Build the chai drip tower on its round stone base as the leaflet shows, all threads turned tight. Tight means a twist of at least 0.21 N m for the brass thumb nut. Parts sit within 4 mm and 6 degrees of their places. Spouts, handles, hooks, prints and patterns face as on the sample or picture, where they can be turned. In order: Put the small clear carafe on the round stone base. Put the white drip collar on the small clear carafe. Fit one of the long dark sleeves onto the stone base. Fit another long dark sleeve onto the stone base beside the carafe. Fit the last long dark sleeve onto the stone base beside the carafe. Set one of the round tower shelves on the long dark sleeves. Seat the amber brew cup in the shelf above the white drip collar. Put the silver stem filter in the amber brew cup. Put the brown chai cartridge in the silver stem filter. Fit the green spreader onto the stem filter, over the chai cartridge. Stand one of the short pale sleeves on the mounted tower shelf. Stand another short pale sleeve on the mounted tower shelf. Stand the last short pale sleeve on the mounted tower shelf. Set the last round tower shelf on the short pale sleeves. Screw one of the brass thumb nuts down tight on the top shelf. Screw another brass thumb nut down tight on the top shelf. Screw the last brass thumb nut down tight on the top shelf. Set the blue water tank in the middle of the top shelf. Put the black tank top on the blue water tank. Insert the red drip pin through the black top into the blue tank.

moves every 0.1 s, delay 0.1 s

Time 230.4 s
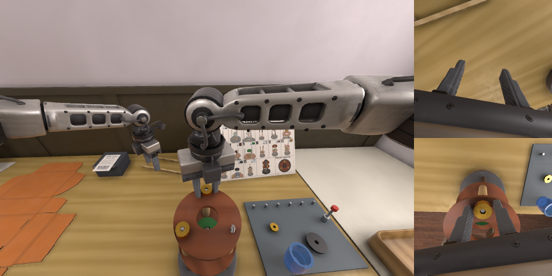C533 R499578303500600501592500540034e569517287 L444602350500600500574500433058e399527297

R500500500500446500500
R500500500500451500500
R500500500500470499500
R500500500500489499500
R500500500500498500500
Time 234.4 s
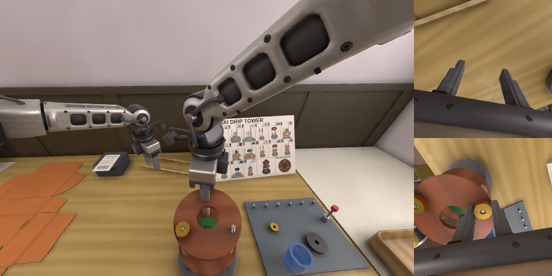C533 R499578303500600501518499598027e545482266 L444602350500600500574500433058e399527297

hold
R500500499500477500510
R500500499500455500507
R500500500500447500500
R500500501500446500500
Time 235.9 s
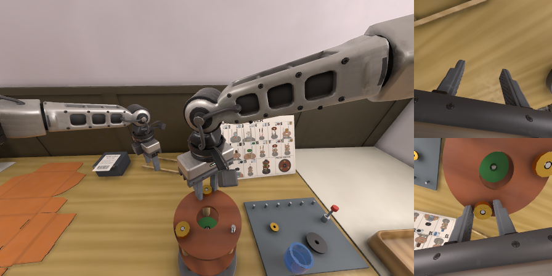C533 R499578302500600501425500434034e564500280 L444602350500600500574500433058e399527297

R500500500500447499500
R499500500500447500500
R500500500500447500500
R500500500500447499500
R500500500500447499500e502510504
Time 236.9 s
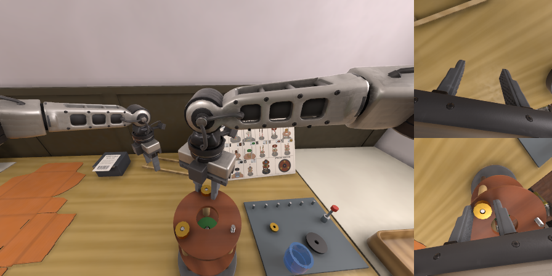C533 R499579302500600501592501461034e569514286 L444602350500600500574500433058e399527297

R500499500500446499500
R500500500500447499500
R500501500500447499500
R500500500500447499500
R500500500500447500500
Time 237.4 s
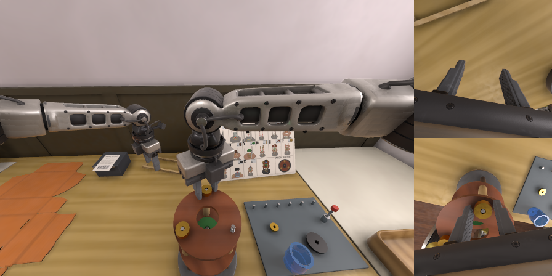C533 R499579303500600501582499558034e569519287 L444602350500600500574500433058e399527297

R500500500500451500500
R500500500500469499500
hold
hold
R500500500500500500500
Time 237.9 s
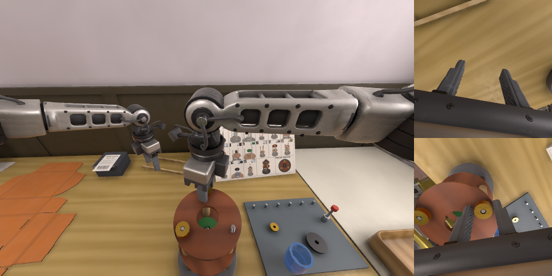C533 R499578303500600501536499593034e570522288 L444602350500600500574500433058e399527297

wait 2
R500500500500523501483e500492498
R500500500500545501500
R500500500500552500500
R500500499500553500500
R500500499500554501500
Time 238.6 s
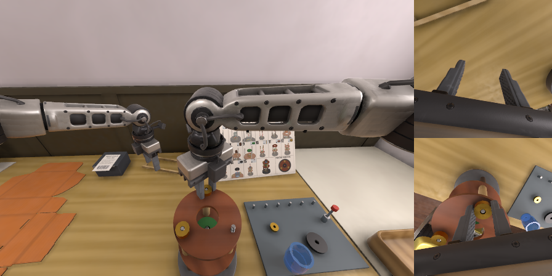C533 R499578303500600501585499553026e569519287 L444602350500600500574500433058e399527297

R500500499500553501500
R500500499500553501500e499489497
R500500500500554501500
R500500500500553501500
R500500499500553501500
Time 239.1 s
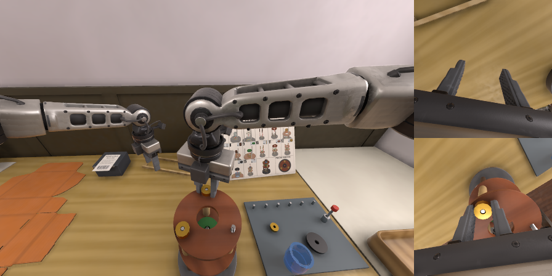C533 R499578303500600501590500456026e568514286 L444602350500600500574500433058e399527297

R500500499500553501500
R500500499500553501500e497488496
R500500499500554501500
R500500499501554501500
R500500499501553501500
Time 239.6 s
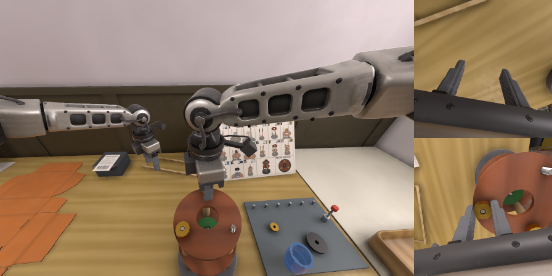C533 R499579303500600500510500400026e567509284 L444602350500600500574500433058e399527297

R500500499500553500500e494485494
R500500499500553500500
R500500499500553500500
R500500499500553500500
R500500499500553501500
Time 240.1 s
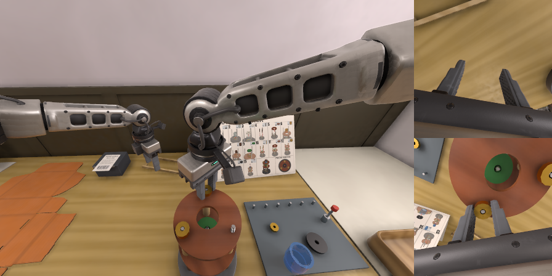C533 R499579303500600501421501439026e564501281 L444602350500600500574500433058e399527297

R500500499500553501500e491484491
R500500499500553501500
R500500499500554500500
R500500499500553500500
R500500499500553501500
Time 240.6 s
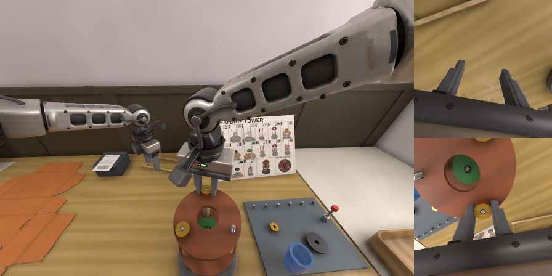C533 R499579303500600501406500535026e559493276 L444602350500600500574500433058e399527297

R500500499500553501500
R500500499500553501500
R500500499500553500500
R500500499500553500500
R500500499500550500500
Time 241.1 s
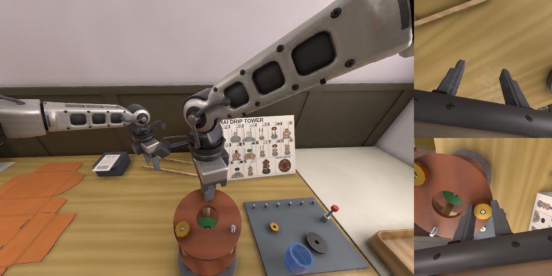C533 R499579303500600500480500598026e552486271 L444602350500600500574500433058e399527297

R500500499500531500500
hold
R500500499500501500500
hold
R500500499500496500510
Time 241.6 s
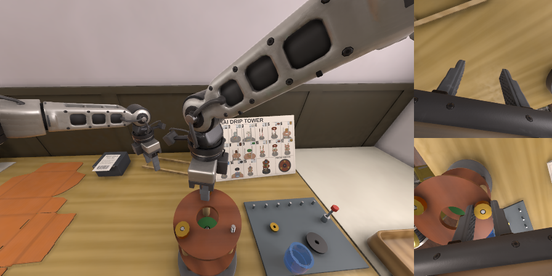C533 R499579303500600500518500598026e547483267 L444602350500600500574500433058e399527297

R500500499500477500508
R500500499500456500500
R500500501500448500500
R500500501500447499500
R500500500501447500500
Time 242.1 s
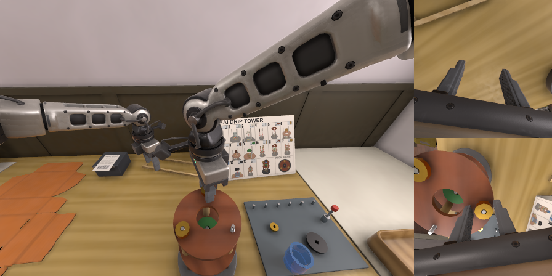C533 R499579302500600500446500584034e554488272 L444602350500600500574500433058e399527297

R500500500500447500500
R500500500500447499500
R500500500500447500500e510512509
R500500500500447500500
R500500500500447499500
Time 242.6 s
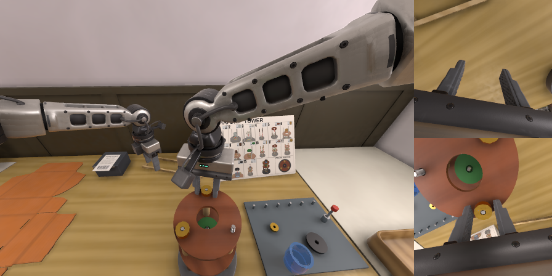C533 R499579302500600501400500509034e560494277 L444602350500600500574500433058e399527297

R500500500500447499500
R500500501500447500500
R500500500500447500500
R500500499500447500500
R500500500500447500500
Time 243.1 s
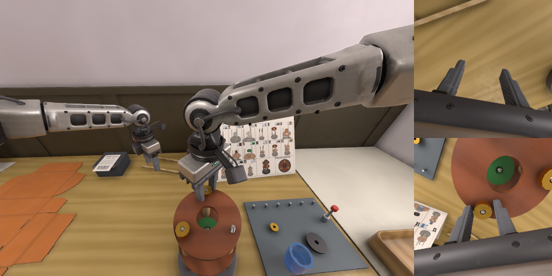C533 R499579302500600501440501420034e565503282 L444602350500600500574500433058e399527297

R500501500500447499500e503511504
R500501500500447499500
R499500500500447500500
R500499500500447500500
R500500500500447499500
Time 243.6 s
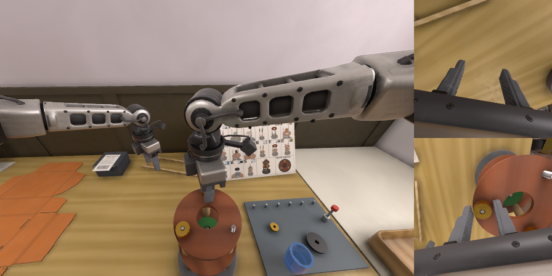C533 R499579303500600501535501406034e567510284 L444602350500600500574500433058e399527297

R500500500500447499500e501508503
R500500500500447499500
R500500500500447500500
R500501500500447500500
R500500500500446499500
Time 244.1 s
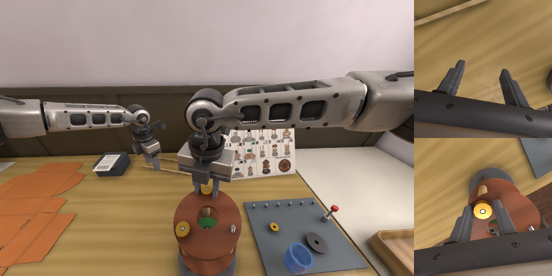C533 R499579303499600501598501480034e569515286 L444602350500600500574500433058e399527297

R500500500500446499500e500507502
R499500500500447499500
R500500500500447499500
R500500500500447500500
R500500500500451500500
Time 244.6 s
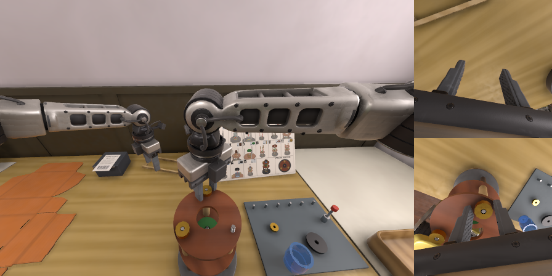C533 R499579303500600501568499573034e569520287 L444602350500600500574500433058e399527297

R500501500500469499500
R500500500
hold
hold
R500500500500521501483e499495499
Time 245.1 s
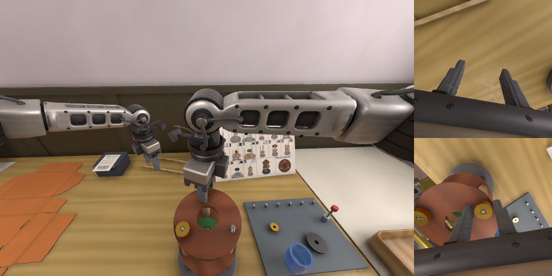C533 R499579303500600501537499593034e569523288 L444602350500600500574500433058e399527297

R500500500500543501500
R500500499500550501500
R500500499500550500500
R500500499500550500500e498490498
R500500499500550501500
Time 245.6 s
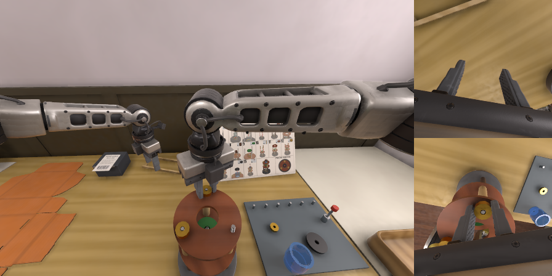C533 R499579303500600501592500539027e569519287 L444602350500600500574500433058e399527297

R500500499500551501500
R500500499500551501500
R500500499500550501500e498490497
R500500499500550501500
R500500499500551501500
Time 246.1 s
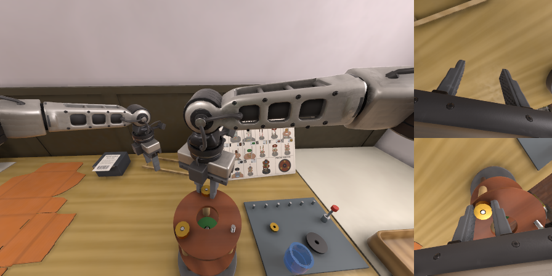C533 R499579303501600501585500447027e568514286 L444602350500600500574500433058e399527297

R500500499500551501500
R500499499500550501500e498488496
R500499499500550501500
R500500499500551501500
R500500499500551501500
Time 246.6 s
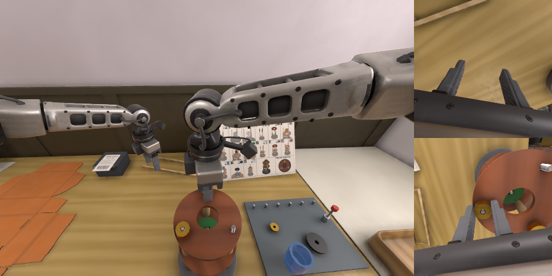C533 R499579303500600501506501400026e567509284 L444602350500600500574500433058e399527297

R500500499500551501500e495486494
R500500499500552500500
R500500499500552500500
R500500499500548500500
R500499500500530500500
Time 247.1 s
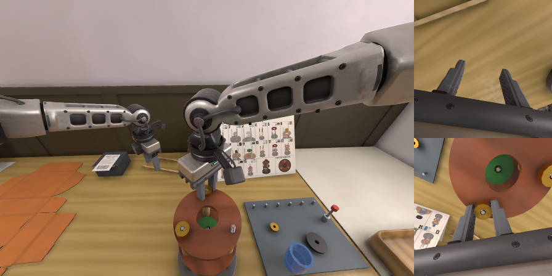C533 R499579303500600501422500437027e564502281 L444602350500600500574500433058e399527297

R499499500500512500500
hold
hold
R499499500501518501500
R499499500501534501500
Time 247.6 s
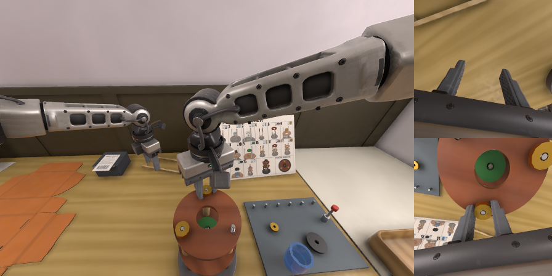C533 R499579303500600500410500456027e563500281 L444602350500600500574500433058e399527297

R500500499500525500500
hold
hold
R500500500500520500500
R500500500500535500500
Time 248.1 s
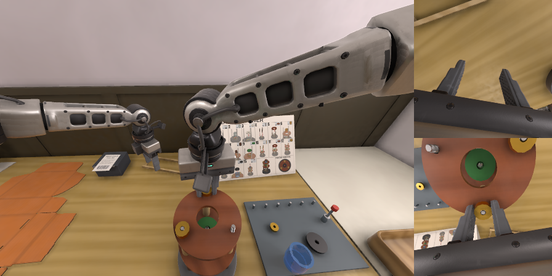C533 R499579302500600501401500486027e562498279 L444602350500600500574500433058e399527297

R500500500500526500500
hold
hold
hold
R500500500500500500510
R500500500500500500508
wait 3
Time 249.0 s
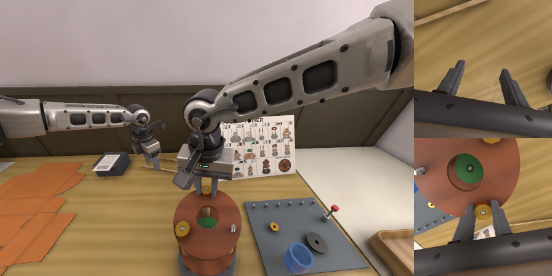C533 R499579302500600501401500517026e561495278 L444602350500600500574500433058e399527297

hold
hold
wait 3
R500494500e499495497
R501487500
R505484500500496500500
